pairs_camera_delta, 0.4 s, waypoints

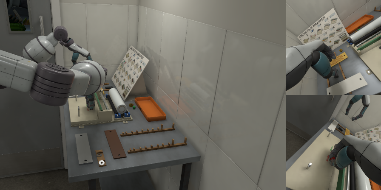R -286 56 1415, -4 92 39, -30 -39 87, 5, tips 21 44 153, 34 69 155, 9 71 154. L -388 -167 1640, -5 92 39, -95 7 -29, 41, tips 21 -28 153, 33 -89 154, 9 -89 154. Base. Camera 1476, 5 -92 -39

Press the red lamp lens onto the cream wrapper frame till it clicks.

R: position x=+0 y=+9 z=+4 grip=-5 thumb thumb_x=+1 thumb_y=+16 thumb_z=-5 index index_x=-2 index_y=-8 index_z=-3 middle middle_x=+0 middle_y=-8 middle_z=-4 | L: position x=+0 y=+0 z=+0 grip=-1 thumb thumb_x=+0 thumb_y=+0 thumb_z=+0 index index_x=+0 index_y=+1 index_z=+0 | base forward=+0 left=+0 turn_left=+0.0
